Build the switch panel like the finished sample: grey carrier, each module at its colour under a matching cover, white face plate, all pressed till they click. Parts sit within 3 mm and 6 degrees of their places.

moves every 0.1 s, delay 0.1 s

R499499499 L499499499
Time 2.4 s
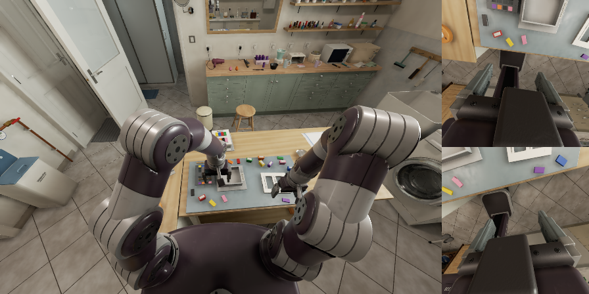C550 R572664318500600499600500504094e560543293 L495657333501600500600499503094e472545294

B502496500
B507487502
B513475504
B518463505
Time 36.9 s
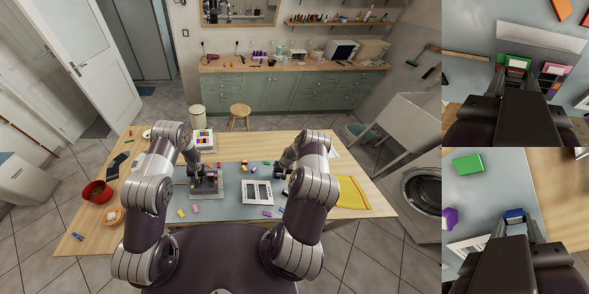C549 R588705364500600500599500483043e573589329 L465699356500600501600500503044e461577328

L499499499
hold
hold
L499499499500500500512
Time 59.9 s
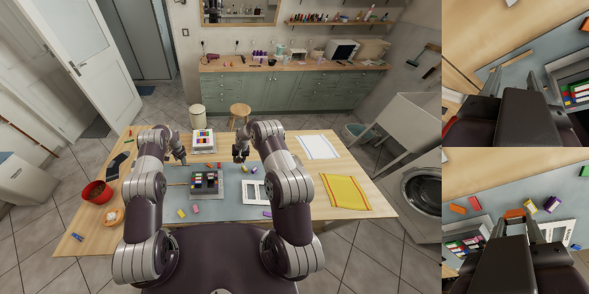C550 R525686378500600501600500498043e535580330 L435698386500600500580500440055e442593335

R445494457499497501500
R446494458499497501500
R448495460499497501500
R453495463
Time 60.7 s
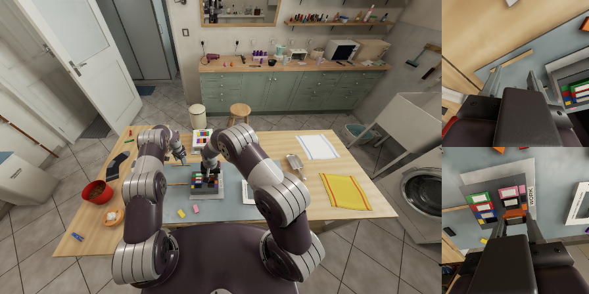C550 R487684350500600500600500505043e511571315 L435698386500600500580500440055e442593335

R499509498
hold
hold
R501499498
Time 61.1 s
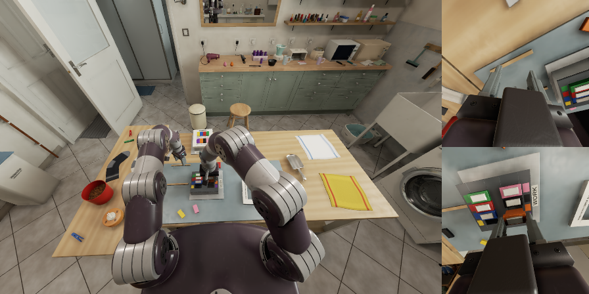C550 R485688349500600500600500505043e509574315 L435698386500600500580500440055e442593335

hold
hold
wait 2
R501507499
R501514499
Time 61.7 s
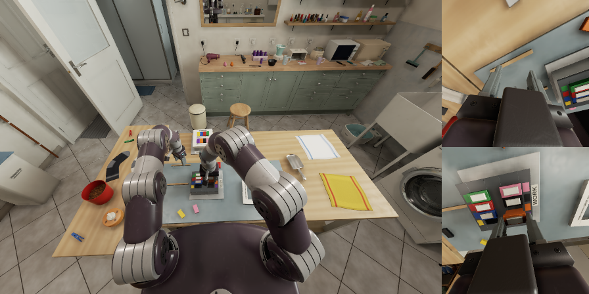C550 R485688349500600500600500505043e509574315 L435698386500600500580500440055e442593335

R500514500
R500511500500500500500
R501506499
hold
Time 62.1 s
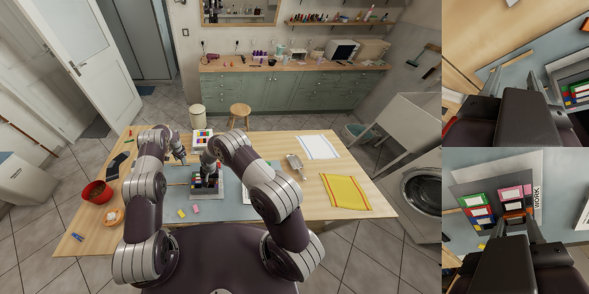C550 R485694349500600500600500505043e507578317 L435698386500600500580500440055e442593335

hold
R501505499
R501509499
R501512499
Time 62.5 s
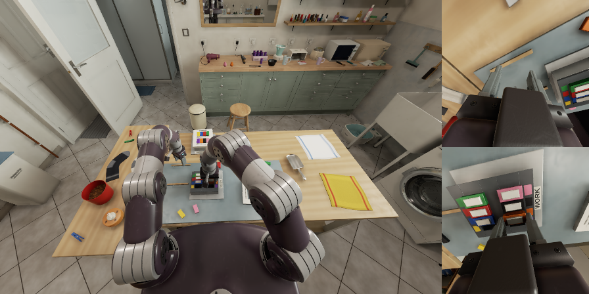C550 R485695349500600500600500505043e507579317 L435698386500600500580500440055e442593335

R501512498
R502515498
R502515498
R501507498
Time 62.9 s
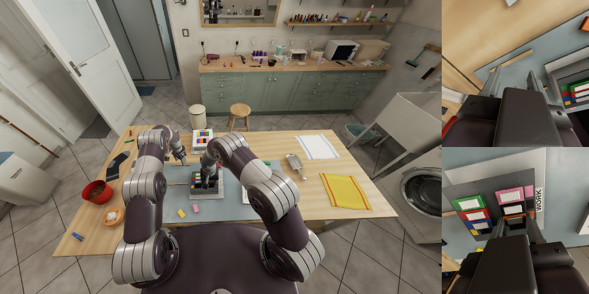C549 R485698350500600501600500505043e506582319 L435698387500600500580500440055e442593336

R501501499
R501500499
hold
hold
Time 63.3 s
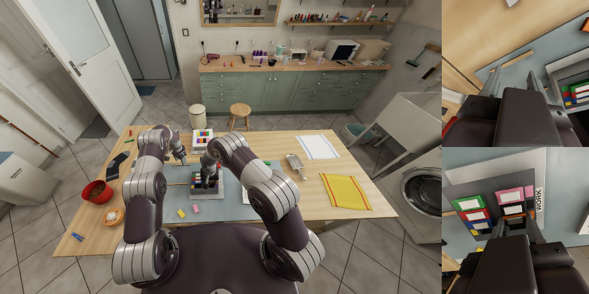C550 R485697349500600500600500505043e507581318 L435698387500600500580500440055e442593335

hold
R501500499500500500512
hold
hold
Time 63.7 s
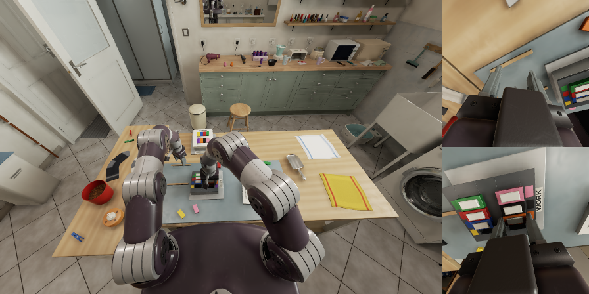C550 R485698349500600500600500505055e507581318 L435698386500600500580500440055e442593335

hold
R501497499
R500488499
R503478500500498500500
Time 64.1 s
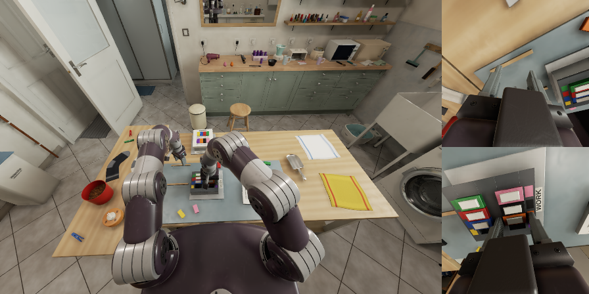C550 R485697349500600500600500505055e507581318 L435698386500600500580500440055e442593335

R517476505500494500500
R533479511500489500500
R547489516500485500500
R558499520500482499500
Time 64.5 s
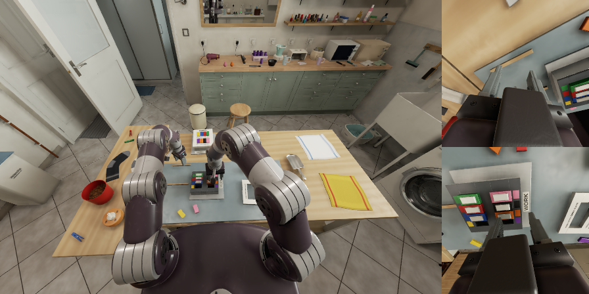C550 R495688353499600500599501517055e513574317 L435698386500600500580500440055e442593335

R562504522500480499500
R562505522500479499500
R562504521501479499500
R562504521501479499500
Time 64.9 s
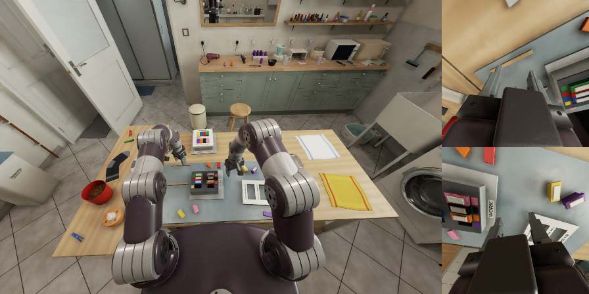C550 R525689363499600500587501549055e533574325 L435698386500600500580500440055e442593335

R562505521501481499500
R560505521501485499500
R549508516500490499500
R536511512500494499500
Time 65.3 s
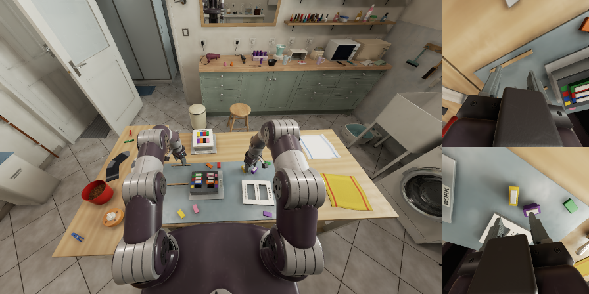C550 R547692371499600500574501567055e545578329 L435698386500600500580500440055e442593335

R520512506
R507511501
R501507499501500499500
hold
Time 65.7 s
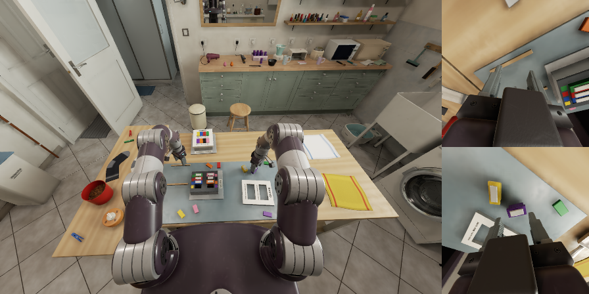C550 R554697374500600500572500570055e551584331 L435698386500600500580500440055e442593335

hold
hold
hold
R502508501500497500500
R503517502500494500500
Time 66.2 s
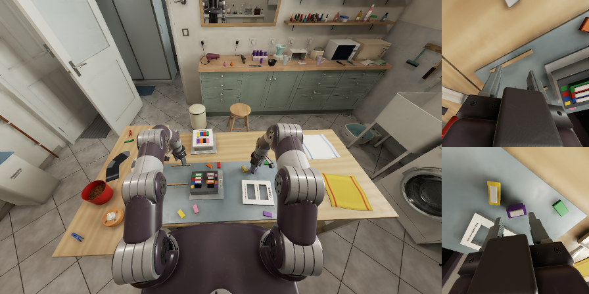C550 R554697374500600500572500570055e551584332 L435698386500600500580500440055e442593335

R502518501
R501513500
R500506499
hold
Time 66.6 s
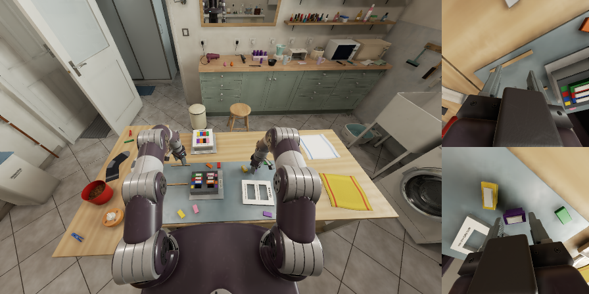C550 R555705375500600499568500574055e552591334 L435698386500600500580500440055e442593335

hold
hold
hold
R500499499500500500477
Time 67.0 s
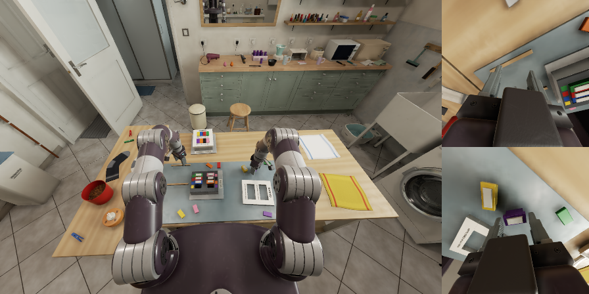C550 R555705375500600500568500573055e552591334 L435698386500600500580500440055e442593335

hold
hold
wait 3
R500493499
R500483499500502500500
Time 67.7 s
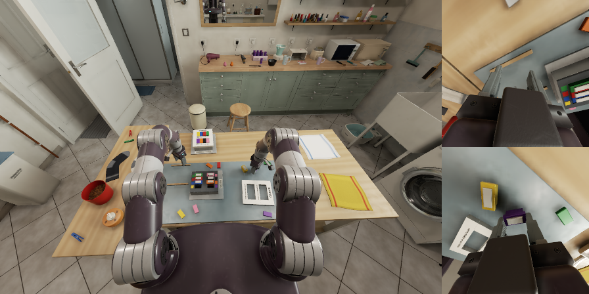C550 R555705375500600500568500573043e552591334 L435698386500600500580500440055e442593335

R494471497500506500500
R484460492500510500500
R469461485500513500500
R454473477499516500500
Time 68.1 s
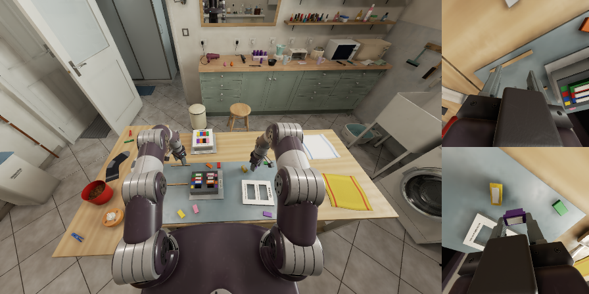C550 R550691373500600501576499565043e546576328 L435698386500600500580500440055e442593335

R444486473499519501500
R441493472499520501500
R440494472499520501500
R440495471499520501500
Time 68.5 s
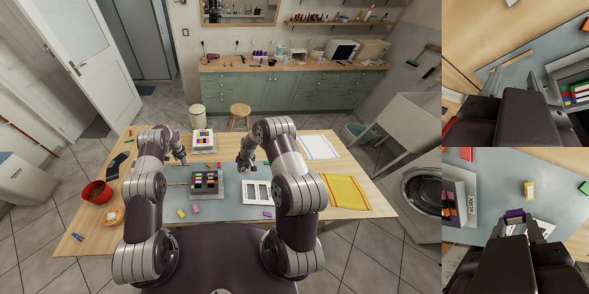C550 R530685363501600501589499545043e535570323 L435698386500600500580500440055e442593335

R441495471500520501500
R441495471500518501500
R445495473499515501500
R452496477499511501500
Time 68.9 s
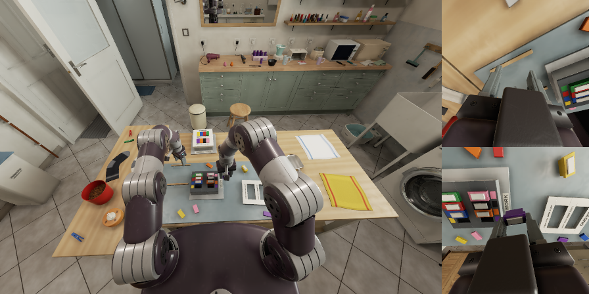C550 R504683351501600501599499517043e520567316 L435698386500600500580500440055e442593335

R463501482499507502500
R475508487
R486511492500501501500
R494512496
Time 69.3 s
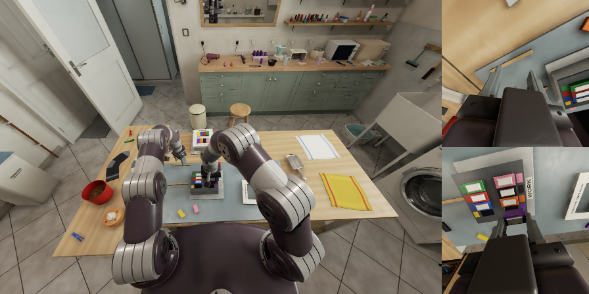C550 R487684344501600500600500505043e509570312 L435698386500600500580500440055e442593335

R499508498
R501503499
R501500499
hold
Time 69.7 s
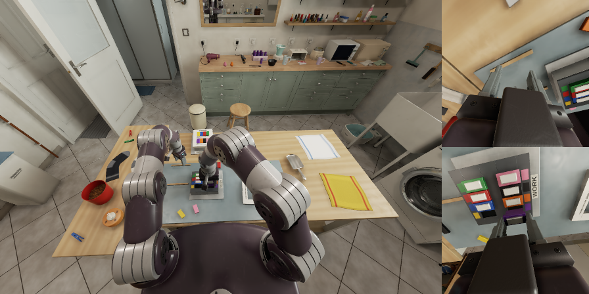C550 R486688343500600500600500505043e508572312 L435698386500600500580500440055e442593335

hold
hold
R501507499500501500500
R501514498
R501514498
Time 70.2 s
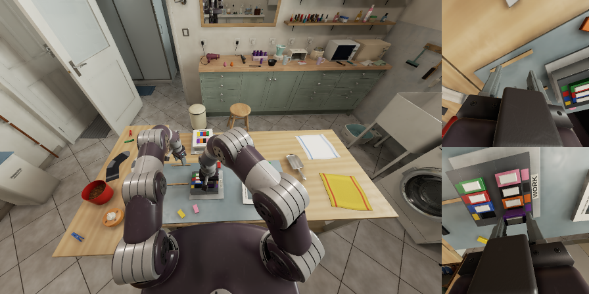C550 R486690343500600500600500504043e508573313 L435698386500600500580500440055e442593335

R501511499
R501508499
hold
hold
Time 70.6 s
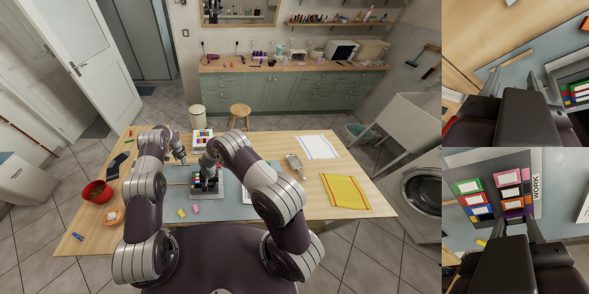C549 R485692344500600500600500504043e506576315 L435698387500600500580500440055e442593336

R501502499
R501498499
R501497500
hold
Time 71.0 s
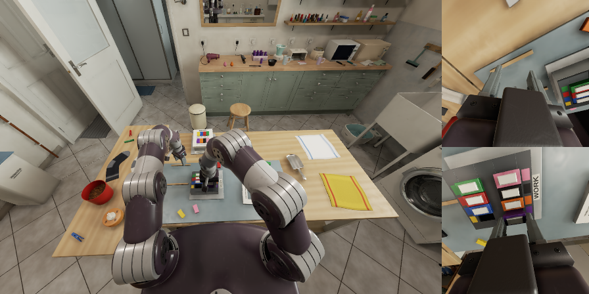C550 R486692343500600500600500504043e507575313 L435698386500600500580500440055e442593335

R501499499
R501503499
R501506499
R501506499
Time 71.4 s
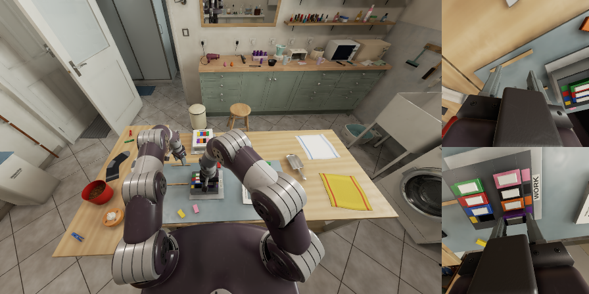C550 R485693343500600500600500504043e507576314 L435698386500600500580500440055e442593335

R501504498
hold
hold
R501505499
R500509499
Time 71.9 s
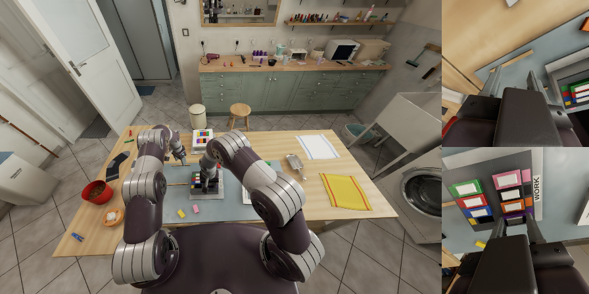C550 R485694343500600500600500504043e506577314 L435698386500600500580500440055e442593335

R501511499
R501512499
R501515498
R502515498
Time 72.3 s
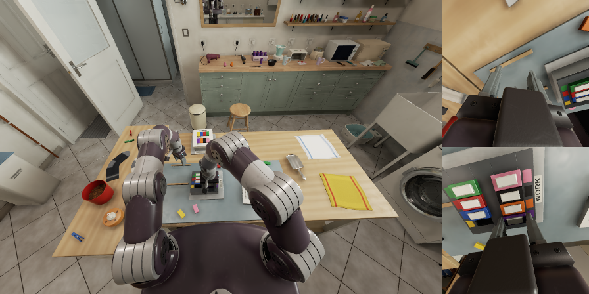C550 R485697344500600500600500504043e506579316 L435698387500600500580500440055e442593336

R501507499
R501501499
R501500499
hold
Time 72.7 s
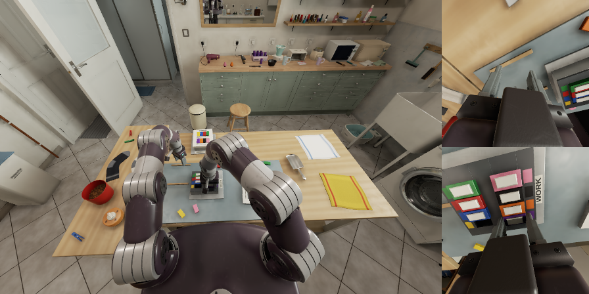C550 R485698344500600500600500504043e506580316 L435698387500600500580500440055e442593336

hold
hold
R500500499500500500512
hold
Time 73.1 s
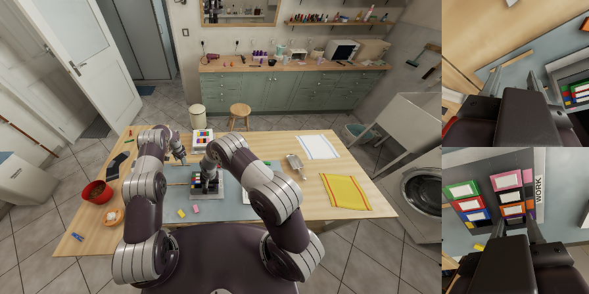C550 R485698344500600500600500504043e506580315 L435698386500600500580500440055e442593335

hold
hold
R501497499
R501487499500501500500
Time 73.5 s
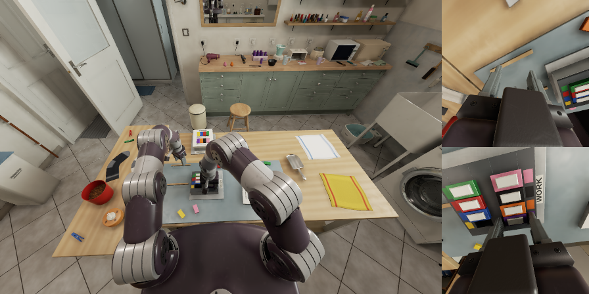C550 R485698343500600500600500504055e506580315 L435698386500600500580500440055e442593335

R504478501500505500500
R516476510500513500500
R531480519500522500500
R545490529500531500500
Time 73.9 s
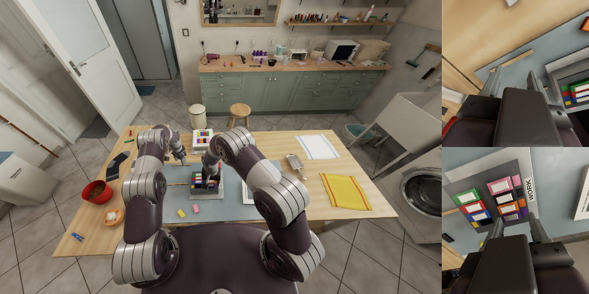C550 R490689347500600500599500490055e510574315 L435698386500600500580500440055e442593336

R554501534500537500500
R557505536500540500500
R557505537500540499500
R556505536501538499500
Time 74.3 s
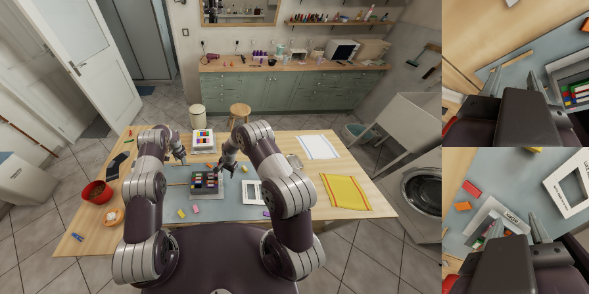C550 R516690363500600499574500432055e527575325 L435698386500600500580500440055e442593335

R554506534501533499500
R546509528501523499500
R535512522501513499500
R520513512
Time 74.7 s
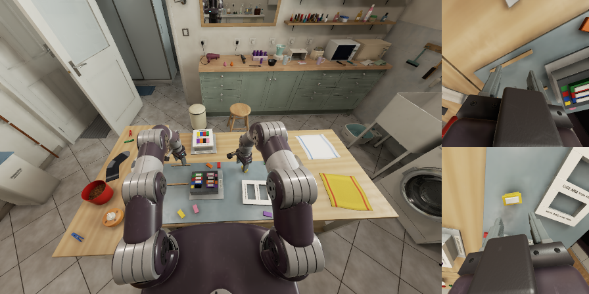C550 R534693375500600499546500411055e537581330 L435698386500600500580500440055e442593335

R507511504
R501506500
hold
R500500499
